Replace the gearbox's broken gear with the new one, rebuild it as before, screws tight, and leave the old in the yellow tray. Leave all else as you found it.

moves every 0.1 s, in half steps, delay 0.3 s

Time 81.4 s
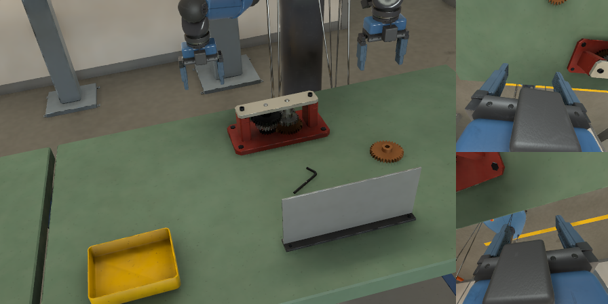C539 R464677549500600500401500488094e501636618 L585663532500600500401500487094e603629605

hold
B501498501
B502491505
B504483510
B506474514
B508466518
B509459522
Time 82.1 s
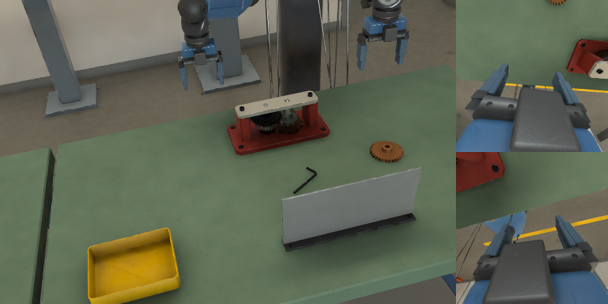C539 R463676547500600500401500486094e498636616 L585663531500600500401500486094e601629605

B511453526
B513448529
B514444532
B515441533
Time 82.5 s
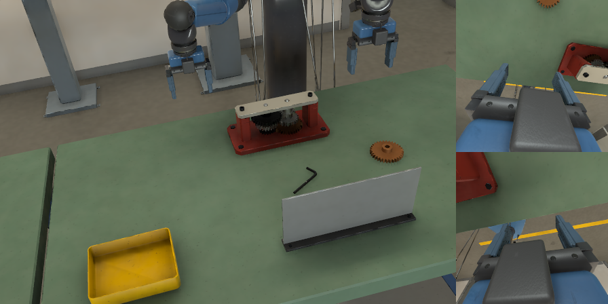C539 R453676534500600500402500480094e484636606 L575663527500600500402500479094e587629601

B515439534
B516437535
B516437535
B515439534
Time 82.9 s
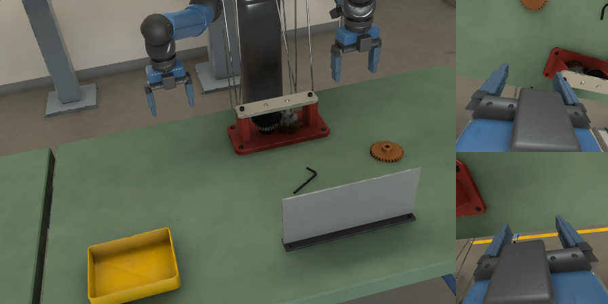C539 R440676514500600500405500470094e464636589 L563663519500600500405500470094e567629595

B514442533
B514445531
B513450528
B511456525
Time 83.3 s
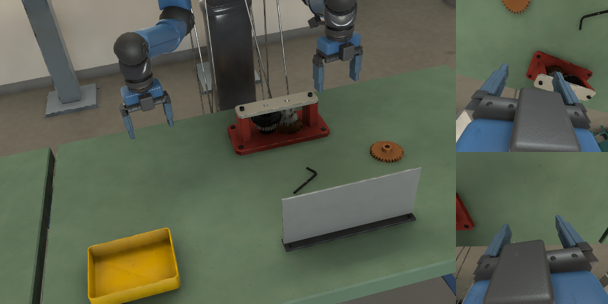C539 R429677492500600500408500460094e445636569 L550663510500600500409500460094e547629586

B508462521
B507468517
B505476513
B503485509
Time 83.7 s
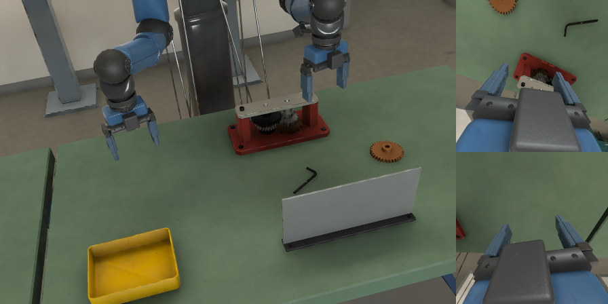C539 R423677474500600500412500453094e432636552 L542663502500600500412500453094e533629577

B501494504
hold
hold
hold
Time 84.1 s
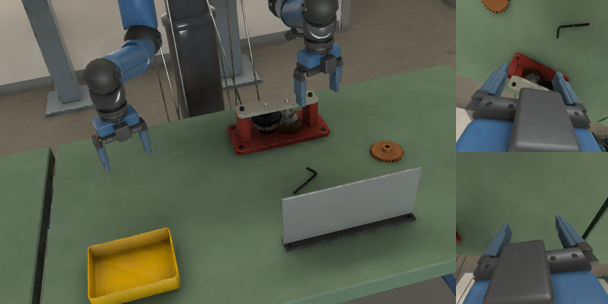C539 R420677468500600500413500450094e428636546 L539663499500600500413500450094e528629574

hold
hold
R505500503500506500500 L497500500499508498460 B500500500
R520498512500516500500 L498502504496520498460
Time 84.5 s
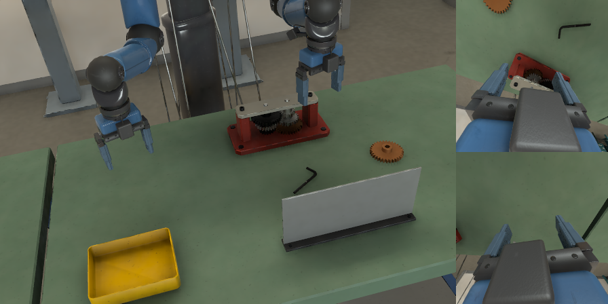C539 R422676469500600500413500450094e428636547 L540663500500600500413500450094e528629574

R539494525500532500500 L502504512497538500460
R555492535500546500500 L501504517500556500460
R565494542500556500500 L499506521500570500460
R568494542500564500460 L496508521500580500463
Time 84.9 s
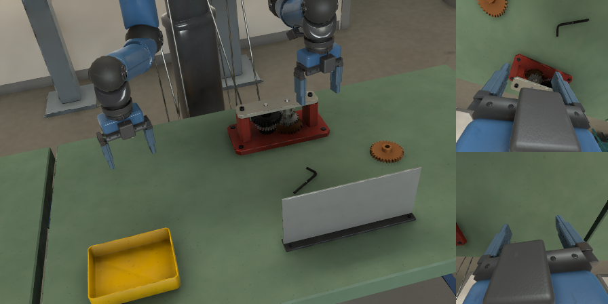C539 R425676471500600500407500462094e429636549 L540663500501600498406500465076e528630576

R568494542500570500460 L497508518502584499500
R565494542500572497460 L497508518500586497500
R564494540500574497460 L498508520500586497500
R564492540502574499460 L498508523502584499500
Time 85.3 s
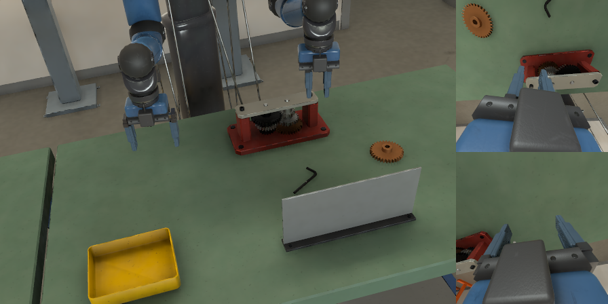C539 R441675481499600500400499509087e429636557 L540665505500600499402500522024e527631580

R565492542502574499466 L498508523503584500500
R566494539500574500500 L498508523502586499500
R566494539500574500500 L498508523502586499500
R564494540500576497500 L496508521503584500500
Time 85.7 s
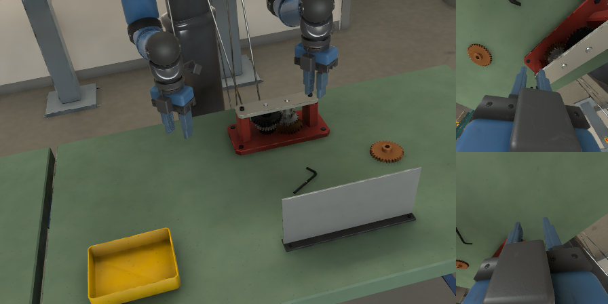C539 R455673490500600500420500561029e426636561 L539667509500600499436501577024e527633585

R564494540500574497500 L498508520501584502500
R567494541502572499500 L496508521500586500500
R570492544502572499500 L498508520500586500500
R570492544500570500500 L498508520500584500500
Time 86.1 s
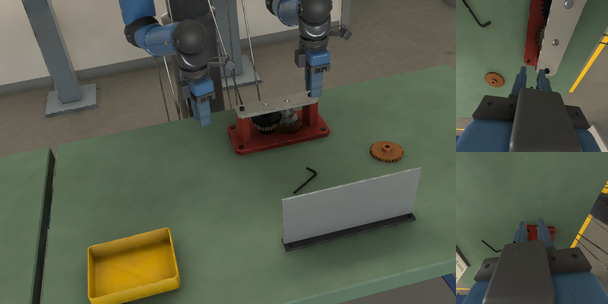C539 R469672499500600500465500594024e424636561 L538669514500600500495500600024e526634589

R567496541500562500500 L498508520500584500500
R560500536500552497500 L498508520500584500500
R543504524500536497500 L498506520500576500500
R524506514502522499500 L498504517500564500500
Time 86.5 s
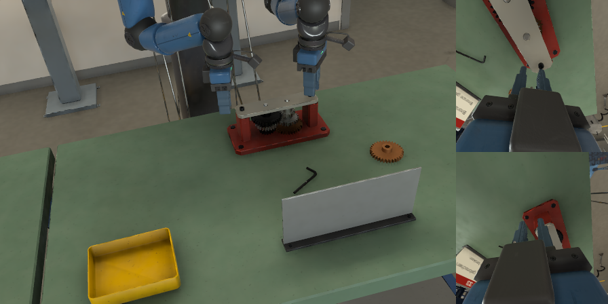C539 R484671508499600500516500599024e426636557 L538670519500600500557500582024e525635594

R511504507 L499504511500544500500
L499504506500526500500
L500502503500512500500
L498500501500504500500
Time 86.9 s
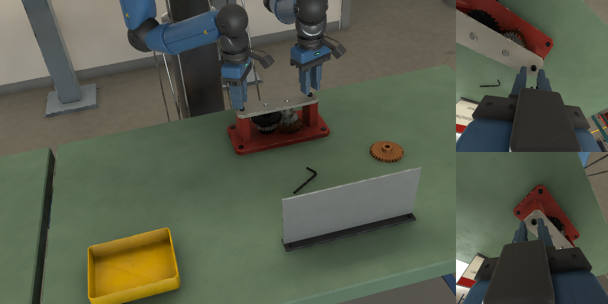C539 R490672512500600500534500594024e428636556 L538672522500600500588500547024e524635598

hold
hold
R501508502500498500497 L501508502500498500497
R503518503500496500500 L503516503500496500500
